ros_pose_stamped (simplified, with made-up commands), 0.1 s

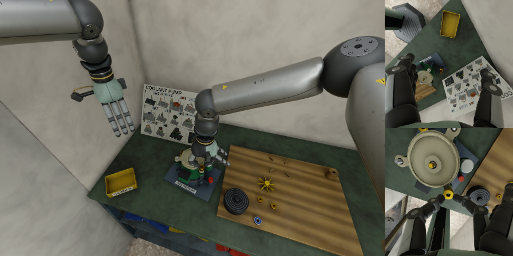R 509 -47 1039, 0 1 -100, 17 -98 -1, 15, tips 0 -17 145, 23 102 129, 0 15 146, -23 99 132. L 587 246 1225, -1 0 -100, 87 49 -1, 126, tips 0 76 145, 23 -74 147, 0 -74 147, -23 -74 147. Base. Head -1 45. Camera 138 -1 1619, 70 -1 -71, -2 -100 0
right_pose: {position: {x: 0.5094, y: -0.0474, z: 1.0394}, orientation: {x: -0.996, y: -0.088, z: 0.001, w: 0.007}}
right_gripper: {position: 0.0151}
right_thumb: {thumb_x: 0.0000, thumb_y: -0.0174, thumb_z: 0.1453}
right_index: {index_x: 0.0230, index_y: 0.1022, index_z: 0.1293}
right_middle: {middle_x: 0.0000, middle_y: 0.0154, middle_z: 0.1462}
right_ring: {ring_x: -0.0230, ring_y: 0.0992, ring_z: 0.1322}
left_pose: {position: {x: 0.5870, y: 0.2458, z: 1.2255}, orientation: {x: -0.504, y: -0.864, z: 0.001, w: 0.004}}
left_gripper: {position: 0.1261}
left_thumb: {thumb_x: 0.0000, thumb_y: 0.0757, thumb_z: 0.1449}
left_index: {index_x: 0.0230, index_y: -0.0741, index_z: 0.1465}
left_middle: {middle_x: 0.0000, middle_y: -0.0741, middle_z: 0.1465}
left_ring: {ring_x: -0.0230, ring_y: -0.0741, ring_z: 0.1465}
base: {forward: 0.0000, left: 0.0000, turn_left: 0.000}
head: {pan: -0.019, tilt: 0.786}

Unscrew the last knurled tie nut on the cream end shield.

right_pose: {position: {x: 0.5092, y: -0.0473, z: 1.0389}, orientation: {x: -0.988, y: 0.151, z: 0.004, w: 0.005}}
right_gripper: {position: 0.0153}
right_thumb: {thumb_x: 0.0000, thumb_y: -0.0173, thumb_z: 0.1454}
right_index: {index_x: 0.0230, index_y: 0.1024, index_z: 0.1291}
right_middle: {middle_x: 0.0000, middle_y: 0.0155, middle_z: 0.1464}
right_ring: {ring_x: -0.0230, ring_y: 0.1026, ring_z: 0.1289}
left_pose: {position: {x: 0.5869, y: 0.2460, z: 1.2254}, orientation: {x: -0.504, y: -0.864, z: 0.001, w: 0.004}}
base: {forward: -0.0001, left: 0.0001, turn_left: 0.000}
